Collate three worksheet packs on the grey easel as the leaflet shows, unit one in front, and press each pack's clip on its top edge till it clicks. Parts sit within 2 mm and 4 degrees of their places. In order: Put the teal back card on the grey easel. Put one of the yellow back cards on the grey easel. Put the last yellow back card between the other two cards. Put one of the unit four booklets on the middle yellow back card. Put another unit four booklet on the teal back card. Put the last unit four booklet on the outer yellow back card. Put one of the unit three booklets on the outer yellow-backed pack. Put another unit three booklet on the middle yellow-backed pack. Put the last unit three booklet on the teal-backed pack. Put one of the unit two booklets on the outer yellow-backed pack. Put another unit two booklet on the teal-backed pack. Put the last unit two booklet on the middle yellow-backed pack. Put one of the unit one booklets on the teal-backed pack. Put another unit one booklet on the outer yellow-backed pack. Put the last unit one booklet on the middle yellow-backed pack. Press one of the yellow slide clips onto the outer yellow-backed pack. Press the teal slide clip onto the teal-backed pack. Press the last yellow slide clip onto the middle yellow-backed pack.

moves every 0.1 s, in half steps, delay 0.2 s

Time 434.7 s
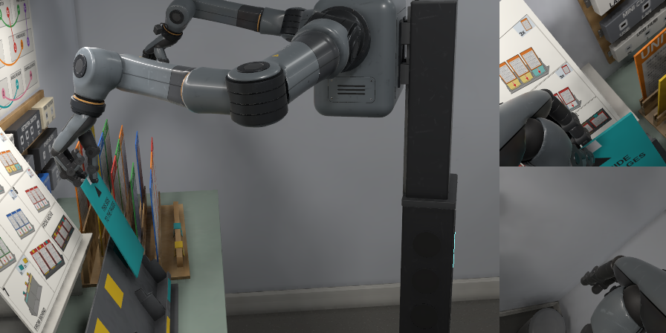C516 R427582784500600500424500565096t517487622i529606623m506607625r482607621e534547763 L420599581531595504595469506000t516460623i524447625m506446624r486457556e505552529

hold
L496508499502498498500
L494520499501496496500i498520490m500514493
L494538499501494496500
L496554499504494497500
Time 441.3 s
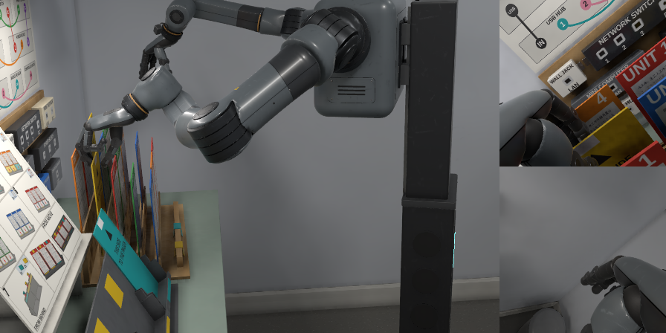C516 R427582784500600500424500565096t517487622i529606623m506607625r482607621e534547763 L413603630475597497596525513012t517468624i525439625m506439625r487459566e488572552

Lt500495500i500504500m500505500
Li500504500m500505500
Lt500499500i500501500m500501500
Lt501486495i500506498m500505497r500500499
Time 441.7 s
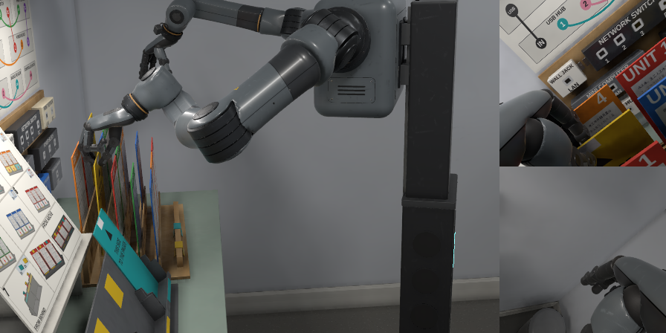C516 R427582784500600500424500565096t517487622i529606623m506607625r482607621e534547763 L413603630475597497596525513001t517463624i524445625m506445625r487459566e488572552

Lt503473487i499512494m500511493r500500497
Lt505466482i499517492m500515491
Lt505468483m500515491r500500497
Li499518492m500516491r500500497
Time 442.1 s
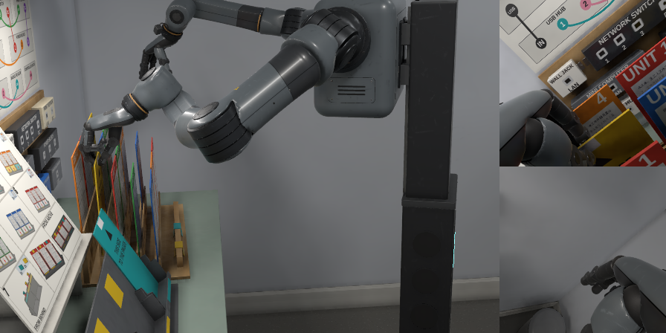C516 R427582784500600500424500565096t517487622i529606623m506607625r482607621e534547763 L413603630475597497596525513000t517460623i524446625m506446624r487459565e488572552

L500496500
L500490500r500500497
L500480500500500498500
L500462502501500496500r500499497
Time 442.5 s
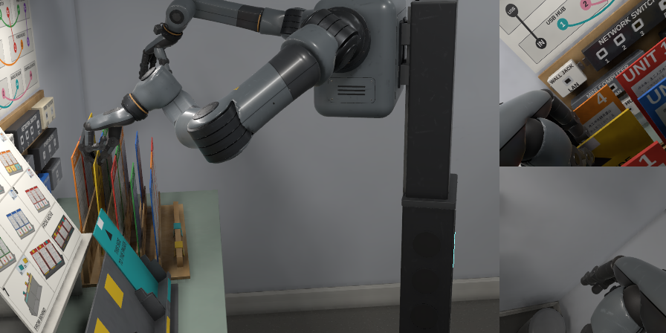C516 R427582784500600500424500565096t517487622i529606623m506607625r482607621e534547763 L413603630475597497596525513000t516459623i524446624m506446624r487459561e488572552

L502444502499500494500
L502424502
L504408499r500499498e478466503
L509398495500500502500e482460499
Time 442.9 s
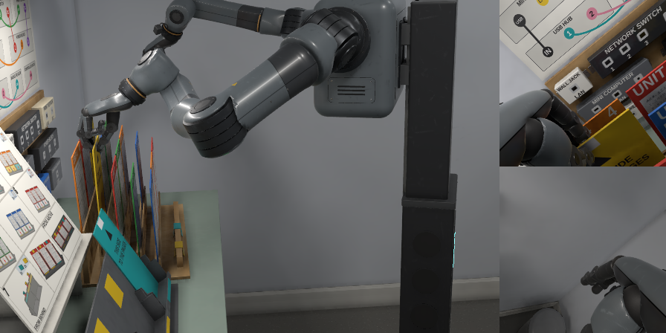C516 R427582784500600500424500565096t517487622i529606623m506607625r482607621e534547763 L413593631478598497597522513000t516459623i524446624m506446624r487458558e486570553

L512394486499500504500e487462494
L515394477499500504500e491462491
L519400469500502502500e498464484
L522412460500502498500e506466475
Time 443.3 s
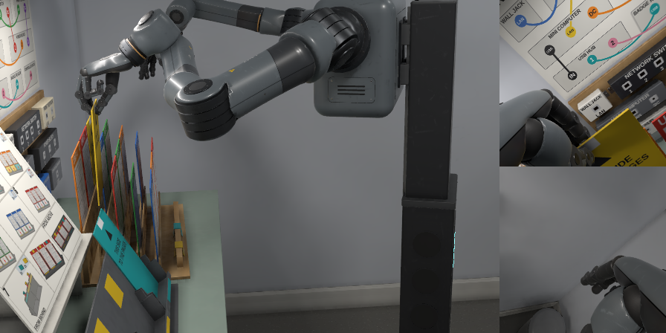C516 R427582784500600499424500565096t517487622i529606623m506607625r482607621e534547763 L415571629476597497596524512000t516459623i524446625m506446624r486458556e482562553

L525428450501504492500
L527456437502504486500
L531486426501504478500
L532510416502504473500
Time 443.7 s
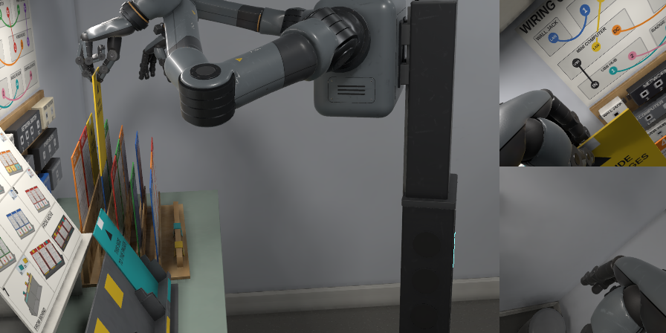C516 R427582784500600499424500565096t517487622i529606623m506607625r482607621e534547763 L421553619479598498597521510000t516459623i524446625m506446624r486458556e483555547

L528530409504506471500e568500443
L524542405502504473500e574496444
L520544404500502476500t506469484i498519491
L513544403501502480500
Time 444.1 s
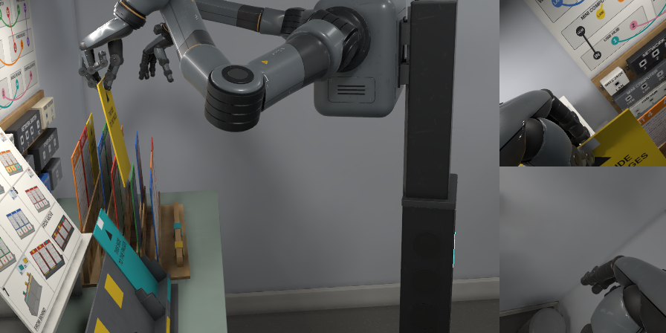C516 R427582784500600499424500565096t517487622i529606623m506607625r482607621e534547763 L428559597501600501600499506000t516459623i524446625m506446624r486458556e500554533

L509542403502500484500
L505542400500500486500
L502540398498500488500
L502540398498500490500
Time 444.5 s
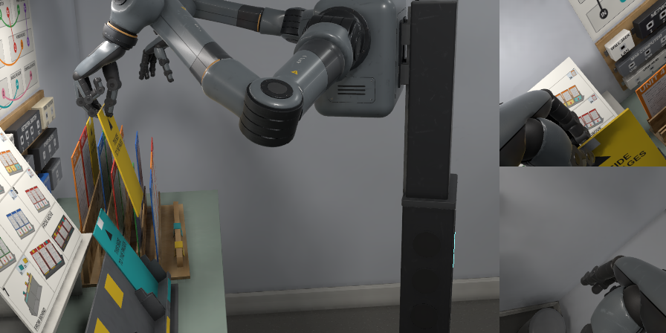C516 R427582784500600499424500565096t517487622i529606623m506607625r482607621e534547763 L431568576514599502599486505000t517459623i524446624m506447624r486458556e513561528

L501540399501498492500
L499538399501498492500
L497538399498500490500
L495540400499500492500
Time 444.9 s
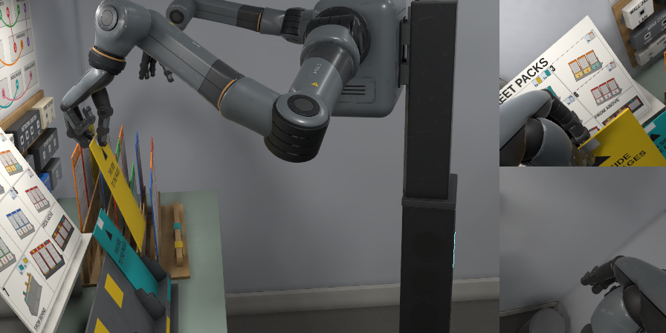C516 R427582784500600499424500565096t517487622i529606623m506607625r482607621e534547763 L432577553521598503598479505000t517459623i524446624m506447624r486458556e522566526

L494540398499500492500
L494540398499500492500
L492540398499498494500
L493540400499498494500
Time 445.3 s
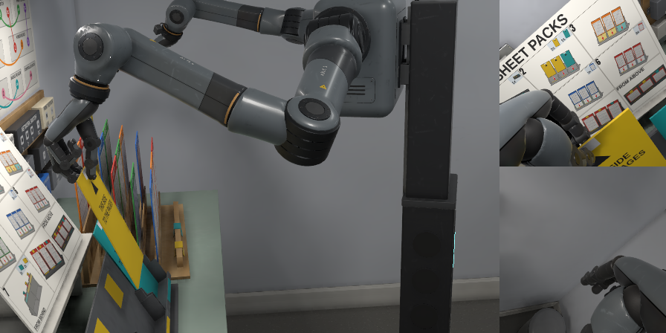C516 R427582784500600499424500565096t517487622i529606623m506607625r482607621e534547763 L431586530527596504596473505000t517459623i524446624m506447624r486458556e524566526

L493538402
L492534408499500496500
L493532418e477496506
L494524434498498498500
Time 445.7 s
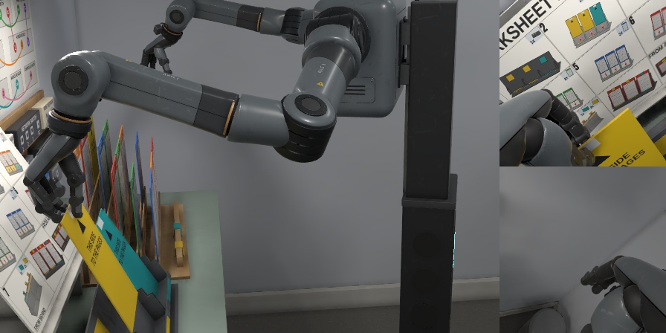C516 R427582784500600500424500565096t517487622i529606623m506607625r482607621e534547763 L430594511530595505595469505000t517459623i524446624m506447624r486458556e523565526

L496520450
L497510466
L499508480
hold
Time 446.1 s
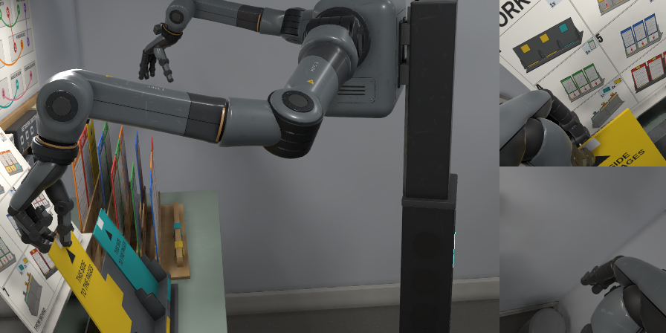C516 R427582784500600500424500565096t517487622i529606623m506607625r482607621e534547763 L428600497532595505594468506000t517459623i524446624m506447624r486458556e517563527

L500500498
hold
hold
L500508500
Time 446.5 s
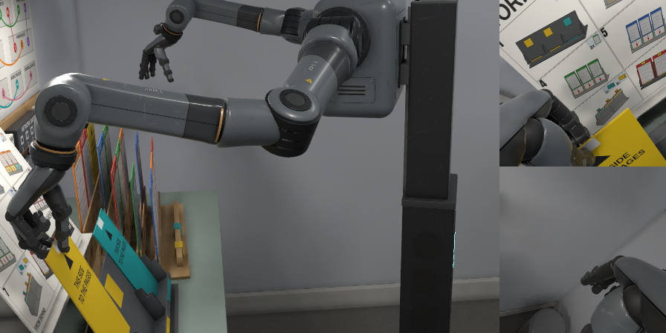C516 R427582784500600500424500565096t517487622i529606623m506607625r482607621e534547763 L428600496532595504595468506000t517459623i524446624m506447624r486458556e517563527

L500520500502500498500
L504540499
L506556501504502497500
L516564502
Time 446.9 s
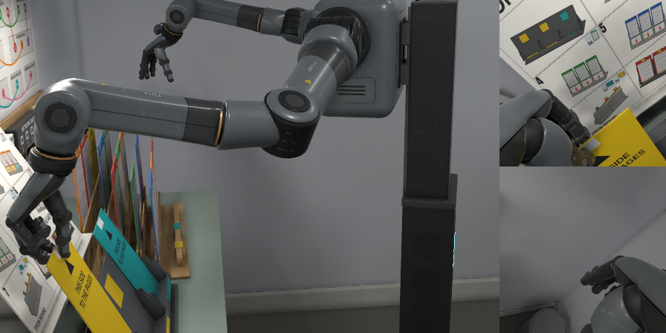C516 R427582784500600500424500565096t517487622i529606623m506607625r482607621e534547763 L428603496533594505594467505000t517459623i524446624m506447624r486458556e516564527

L521560503
L523552503
L518540501
L512528502
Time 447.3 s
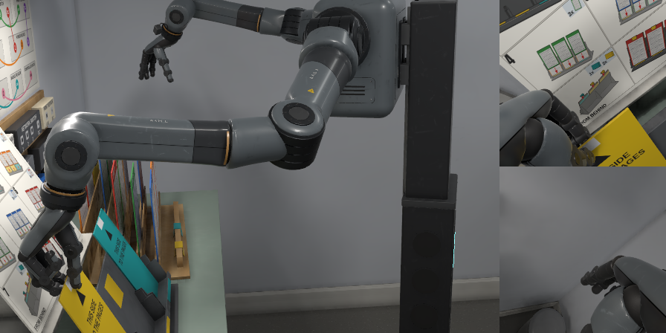C516 R427582784500600500424500565096t517487622i529606623m506607625r482607621e534547763 L432617496534594506594466504000t517460623i524446624m506447624r486458556e519569528

L509518503
Li498520490m500514492
L500500500
hold
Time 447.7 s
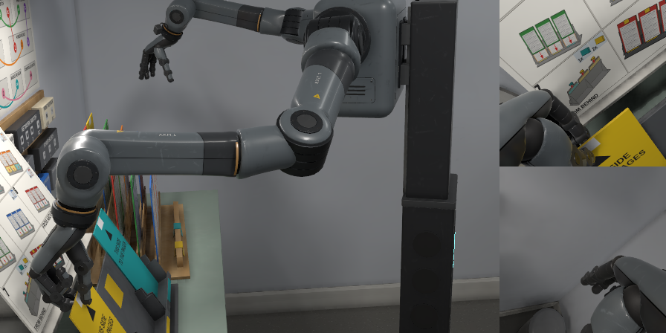C516 R427582784500600500424500565096t517487622i529606623m506607625r482607621e534547763 L434623497534594506594466504000t517460623i524446624m506447624r486458556e522572529

hold
Lt503483494i499510496m500507497
Lt500499500i500501500m500501500
Lt500501500i500499500m500499500
Lt500501500i500498500m500498500
Lt500501499i500498499m500498499
Lt500502499i500497499m500497499
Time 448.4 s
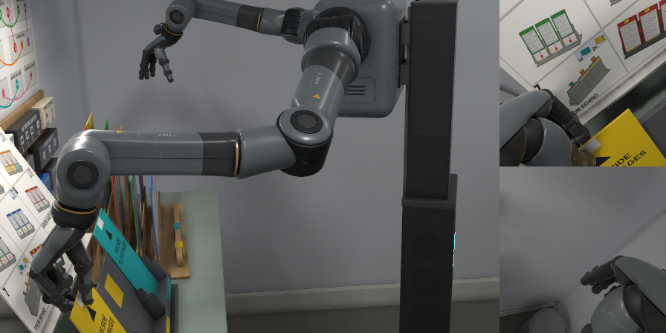C516 R427582784500600500424500565096t517487622i529606623m506607625r482607621e534547763 L434623497534594506594466504001t517462624i524444625m506445624r486458556e522572529

Lt500506500i501494500m500494500r500501504
Lr500502506
Lr500502507
Lr500501506
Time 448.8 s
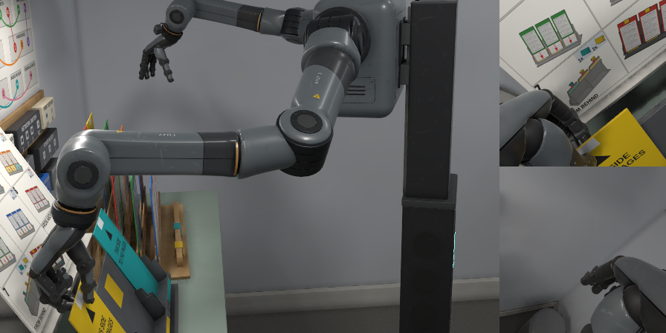C516 R427582784500600500424500565096t517487622i529606623m506607625r482607621e534547763 L434623497533594506594466504011t517467623i525439624m506440624r487459560e522572529

L500498500r500500504
L496492499
L490482498r500500501
L486474498r500500501
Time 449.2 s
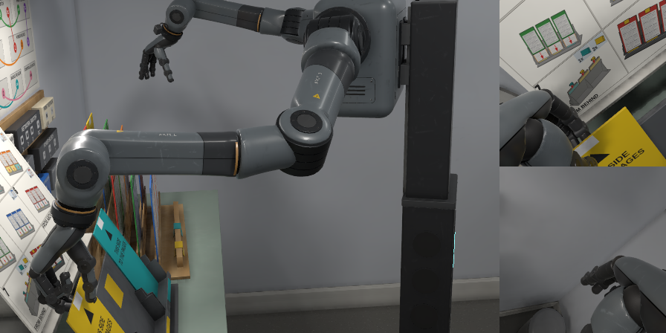C516 R427582784500600500424500565096t517487622i529606623m506607625r482607621e534547763 L434622496534594506594466505014t517468623i525438625m506438624r487460566e522572529

L482466501
L474454502
L474452514
L477458536
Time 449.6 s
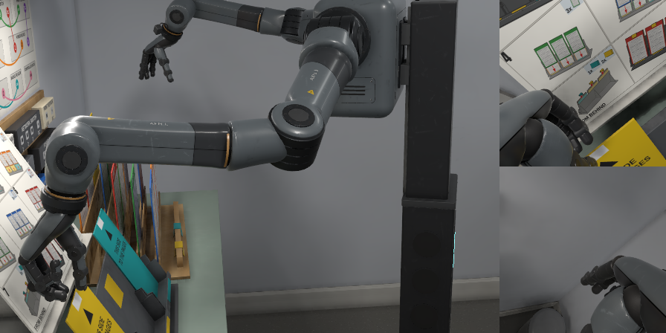C516 R427582784500600500424500565096t517487622i529606623m506607625r482607621e534547763 L429614496534594506594466504014t517468623i525438625m506438624r487460567e517568529

L485468563
L491476586
L495482600
L496482606e512512502
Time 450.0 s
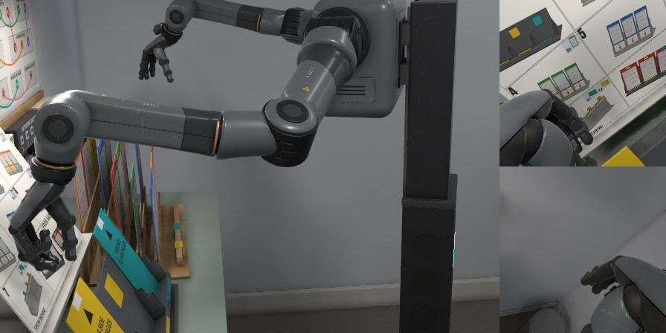C516 R427582784500600500424500565096t517487622i529606623m506607625r482607621e534547763 L426607509533594506594466504014t517468623i525438625m506438624r487460567e517569529

L494480608
L495480610502500500500
L494482608
L494482608
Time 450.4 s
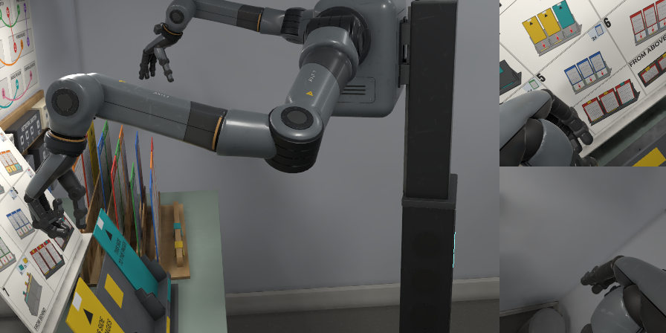C516 R427582784500600500424500566096t517487622i529606623m506607625r482607621e534547763 L425602533533594505594466505014t517468623i525438625m506438624r487460567e518571530

L494480606
L494480606
L494480606
L494480606
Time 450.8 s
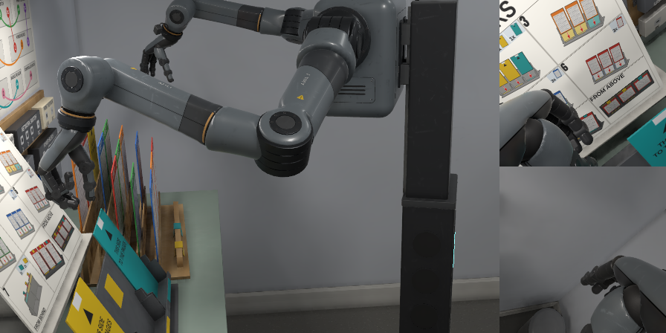C516 R427582784500600500424500565096t517487622i529606623m506607625r482607621e534547763 L423598556533594506594466505014t517468623i525438625m506438624r487460567e513573533

L492482606502500502500
L492482606503500504500
L492482606501500506500
L490482607501498506500
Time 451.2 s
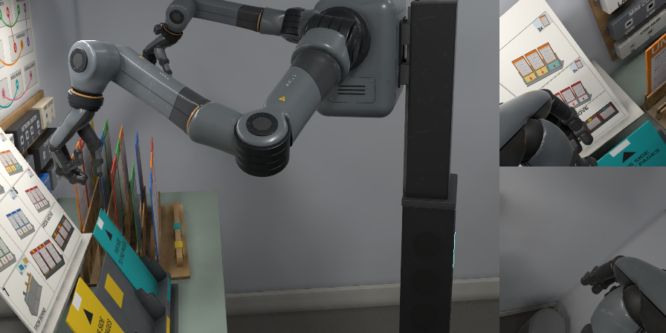C516 R427582784500600500424500565096t517487622i529606623m506607625r482607621e534547763 L422595577533594506594467505014t517468623i525438625m506438624r487460567e506574537

L488484607501498508500
L486486605500498510500
L484488606500498512500e453498548
L484488606502498514500
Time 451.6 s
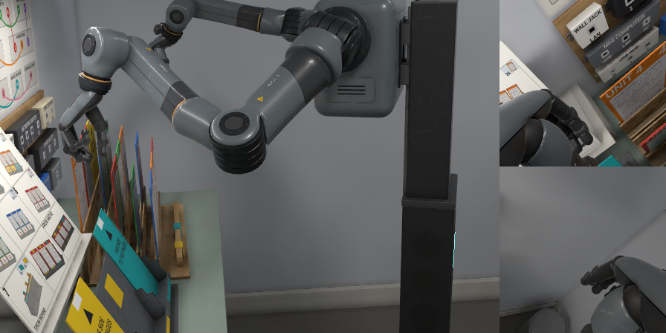C516 R427582784500600500424500565096t517487622i529606623m506607625r482607621e534547763 L419591601528596506596472506014t517468623i525438625m506438624r487460567e496575546

L482488606502498514500
L480488606500498516500
L480490604501496518500
L480490604501496520500
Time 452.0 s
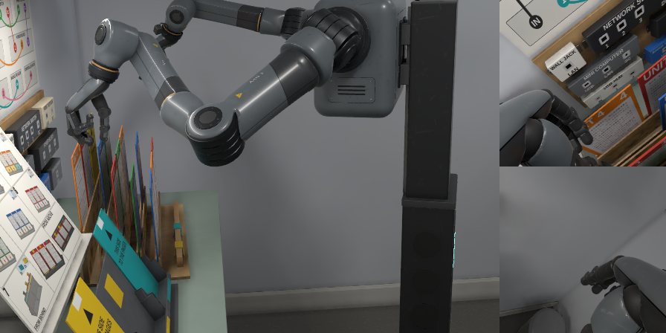C516 R427582784500600500424500565096t517487622i529606623m506607625r482607621e534547763 L415588625518598507598481508014t517468623i525438625m506438624r487460567e485575558

L480490606501498520500
L480490606501498520500
L480492604501496520500e473482573
L478492605501496518500
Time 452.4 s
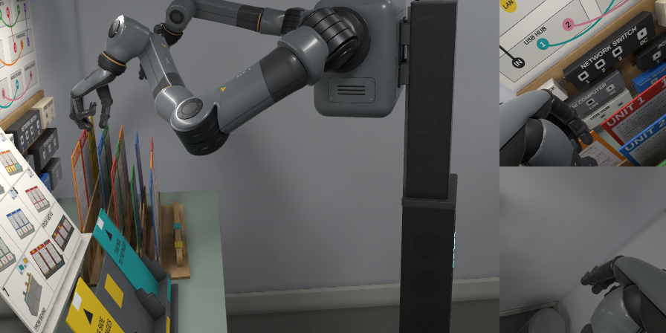C516 R427582784500600500424500565096t517487622i529606623m506607625r482607621e534547763 L409586651502600507599497510014t517468624i525438625m506438624r487460567e476574578

L478490605501496518500
L480490604501496520500
L478492605501498520500
L478492605501498520500
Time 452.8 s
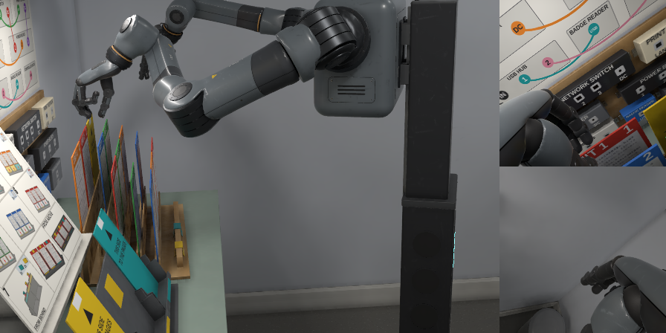C516 R427582784500600500424500566096t517487622i529606623m506607625r482607621e534547763 L404584675488599506598511514014t517468624i525438625m506438624r487460567e472569597

L475500597501498518500e503466585
L469512586502498514500
L466520566502498510500
L469528545
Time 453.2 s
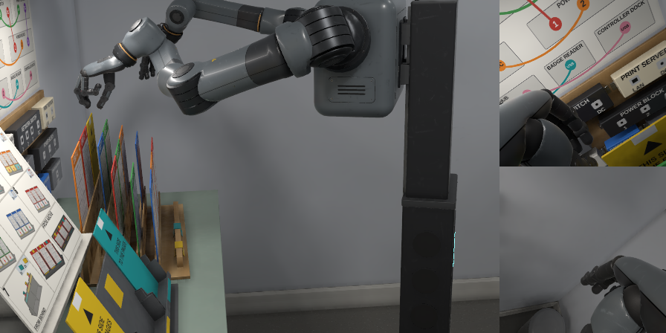C516 R427582784500600500424500566096t517487622i529606623m506607625r482607621e534547763 L399583694477597506596522515014t517468624i525438625m506438624r487460567e472563612

L476526528503500504500
L484520513
L490512504
hold
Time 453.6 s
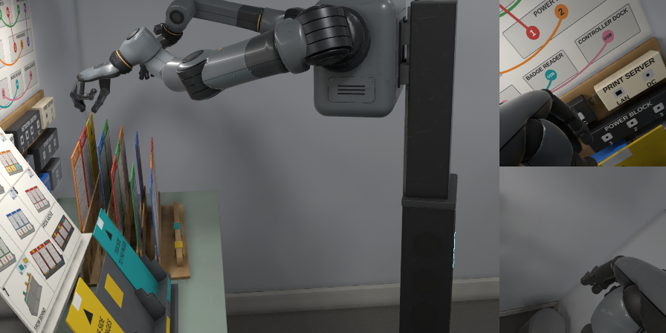C516 R427582785500600500424500566096t517487622i529606623m506607625r482607621e534547763 L393589704474596506595525516014t517468624i525438625m506438624r487460567e475558626

hold
hold
hold
L502508500
L506520501
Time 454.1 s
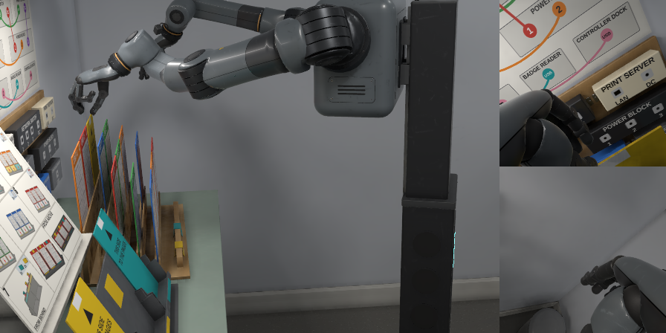C516 R427582784500600499424500565096t517487622i529606623m506607625r482607621e534547763 L392590705474596506595525516014t517468624i525438625m506438624r487460567e476558627

L508534501502500498500
L506542501
L504536499
L502522500
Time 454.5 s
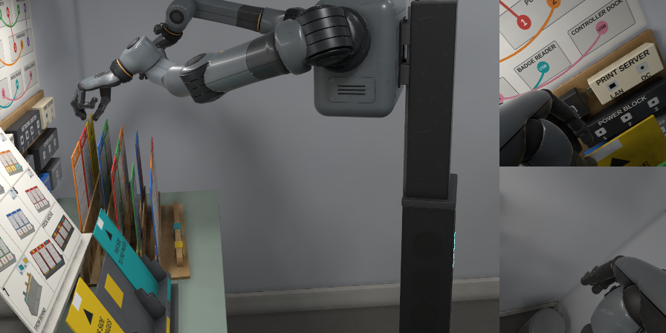C516 R427582784500600499424500565096t517487622i529606623m506607625r482607621e534547763 L394595705474596507596524516014t517468624i525438625m506438624r487460567e477560627

L500510500
hold
L502500500
hold
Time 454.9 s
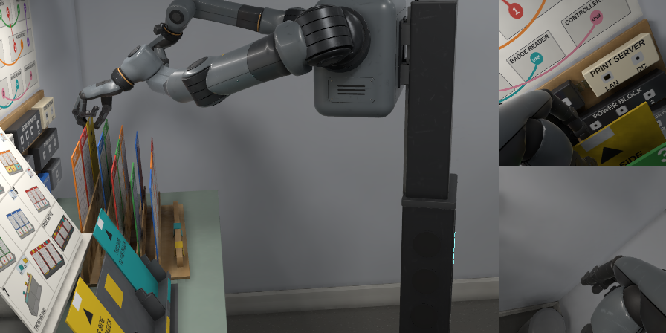C516 R427582784500600499424500565096t517487622i529606623m506607625r482607621e534547763 L394599705474596507596524516014t517468624i525438625m506438624r487460567e478562627

Lt500498500i500502500m500502500
Lt500495500i500505500m500504500
Lm500504500
Lt500495500i500505500m500505500
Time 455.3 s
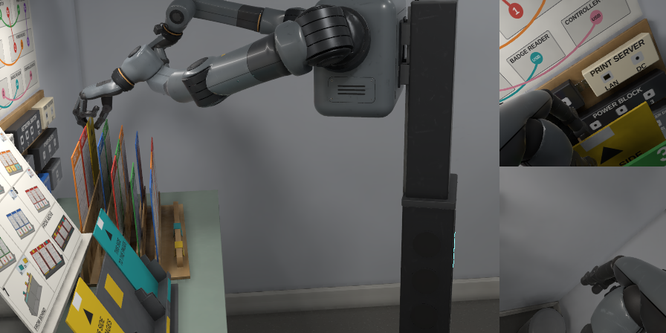C516 R427582784500600499424500565096t517487622i529606623m506607625r482607621e534547763 L394599705474596507596524516011t517467624i525439625m506440624r487460567e478563627

Lt500496500i500505500m500505500
Lt500496500i500505500m500505500
Lt500499500i500502500m500501500
Lt501488495i500505497m500505497r500500499
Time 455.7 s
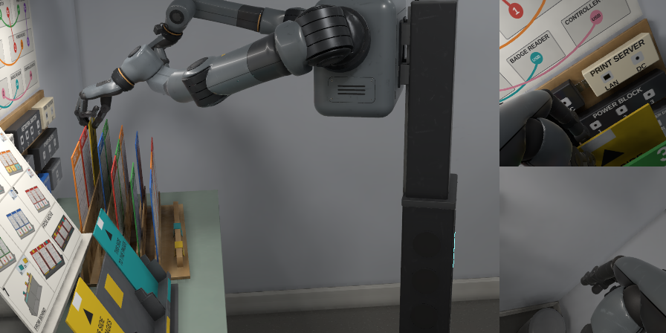C516 R427582784500600499424500565096t517487622i529606623m506607625r482607621e534547763 L394599705474596507596524516001t517462624i524445625m506445625r487460567e478562627

Lt503475488i499511494m500510493r500500497
Lt505466482i499516492m500515491
Lt505468483m500515491r500500497
Lt505470484i499517492r500500497
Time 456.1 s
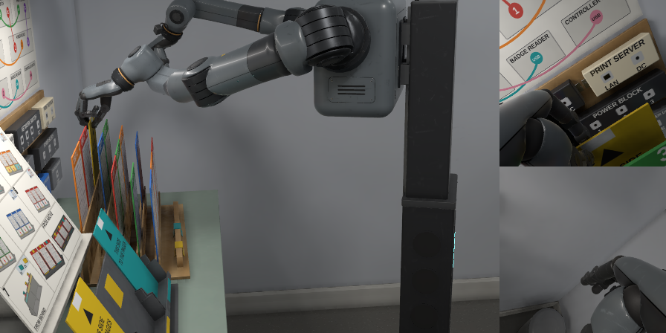C516 R427582784500600499424500565096t517487622i529606623m506607625r482607621e534547763 L394599705475596507596524516000t516459622i524446624m506446624r487460564e478563627

L500498500r500500497
L500490500r500500497
L500480500
L502464500500500498500r500499497
L502446502499500496500
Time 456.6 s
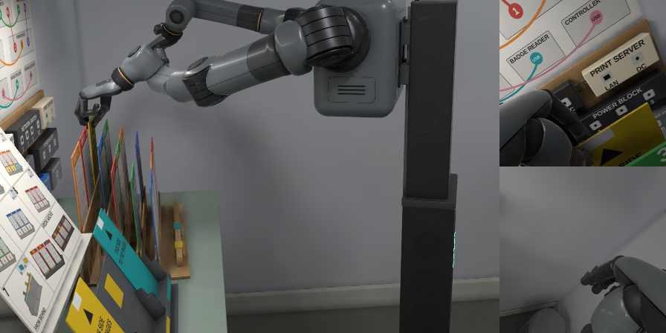C516 R427582784500600499424500565096t517487622i529606623m506607625r482607621e534547763 L394598705475596507596524516000t516459622i524446624m506446624r487460560e478562627

L508426501500500498500e485470496
L517408503499500504500r500499498e482466491
L527400502498500510500
L535398501498498514500
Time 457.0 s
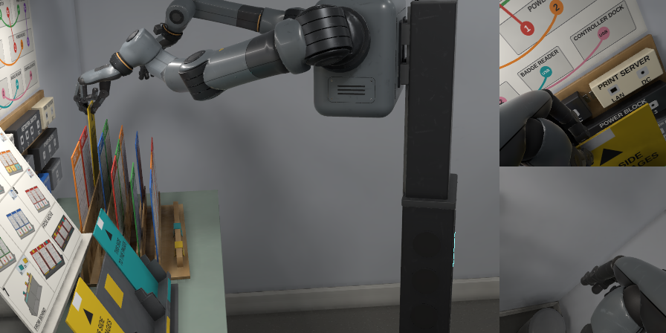C516 R427582784500600499424500565096t517487622i529606623m506607625r482607621e534547763 L395585705476597507596523516000t516459622i524446624m506446624r487459558e475556626

L542398500499498518500
L548402497497498519500
L555410489497502517500
L561418476498506514500e483490470
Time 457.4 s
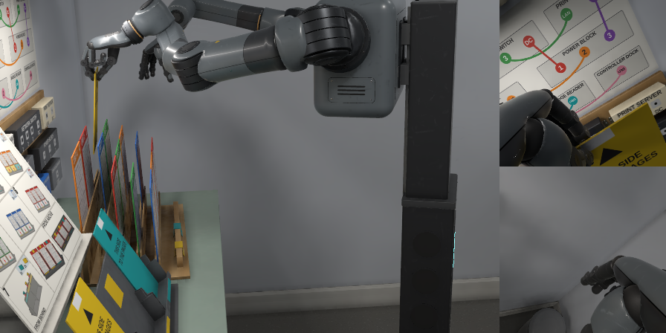C516 R427582784500600499424500565096t517487622i529606623m506607625r482607621e534547763 L403562705464593506592535516000t516459622i524446624m506446624r486458556e472552624

L564436458499512504500e480498450
L565454439499518494500
L558476418500522484500
R497498496 L550494403499524478500
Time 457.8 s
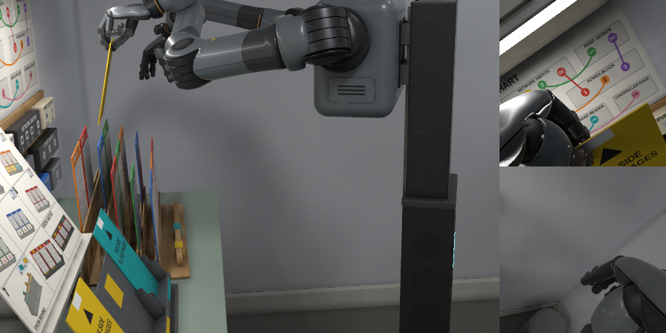C516 R427582785500600499424500565096t517487622i529606623m506607625r482607621e534547763 L414547701457590507590542511000t516459622i524446624m506446624r486458556e470551617

L539510399498520474500
R500500500 L529518398496514472500
L521522398496508476500
L514524395497504480500e515530427
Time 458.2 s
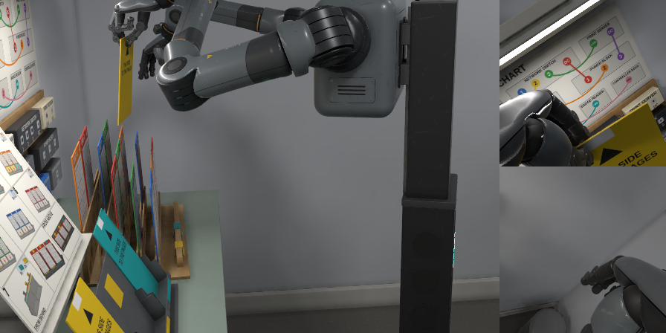C516 R426582784500600499424500565096t517487622i529606623m506607625r482607621e534547763 L427545678474596513596527494000t516459622i524446624m506446624r486458556e469562596

L508526394497498482500e516514404
L503526390497494482500t506471484r500499500e517490390
L501526391498492484500e526476379
L499526391498492486500e537466373
